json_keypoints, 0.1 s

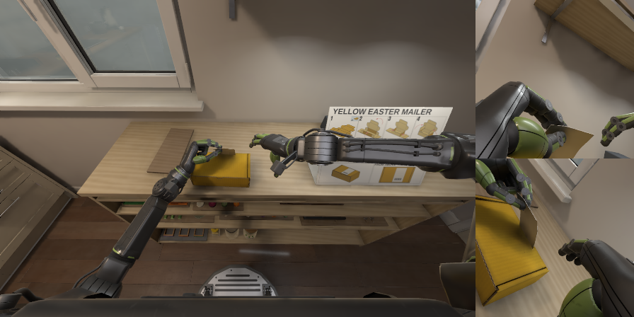R 464 -92 988, 19 13 -97, 80 55 23, 96, tips 15 -21 118, 21 115 119, 3 116 119, -12 116 116, -28 113 96. L 501 68 1004, 35 -93 -12, -71 -18 -68, 0, tips 15 -42 124, 23 -52 125, 7 -51 125, -10 -43 56, -22 -42 51. Base. Head 0 49. Camera 101 -1 1408, 66 0 -75, 0 -100 0
{"right": {"points": [441.3, -106.8, 1105.2, 417.6, -123.6, 975.1, 510.9, -60.0, 1001.7], "thumb": [15.2, -21.4, 117.9], "index": [21.2, 115.1, 118.5], "middle": [3.5, 116.2, 119.2], "ring": [-12.3, 116.3, 116.0], "little": [-28.0, 113.0, 95.8]}, "left": {"points": [458.9, 179.9, 1018.7, 493.9, 66.7, 997.3, 508.0, 70.3, 1010.9], "thumb": [15.3, -41.5, 123.7], "index": [22.8, -52.0, 125.0], "middle": [7.1, -51.3, 125.0], "ring": [-10.2, -42.8, 56.1], "little": [-21.8, -41.6, 50.8]}, "base": [0.0, 0.0, 0.000], "head": [-0.001, 0.848]}

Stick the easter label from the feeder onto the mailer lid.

{"right": {"points": [441.3, -101.7, 1104.1, 417.6, -118.6, 974.1, 510.9, -54.9, 1000.6], "thumb": [15.0, -21.2, 117.9], "index": [21.1, 114.5, 118.9], "middle": [3.5, 116.3, 119.2], "ring": [-12.6, 115.8, 116.2], "little": [-28.3, 112.8, 96.2]}, "left": {"points": [455.0, 179.6, 1013.1, 489.2, 66.4, 990.4, 503.8, 70.0, 1003.6], "thumb": [16.3, -58.2, 116.9], "index": [20.8, -42.2, 120.8], "middle": [5.4, -42.7, 120.2], "ring": [-10.5, -42.3, 55.8], "little": [-21.5, -41.5, 50.7]}}
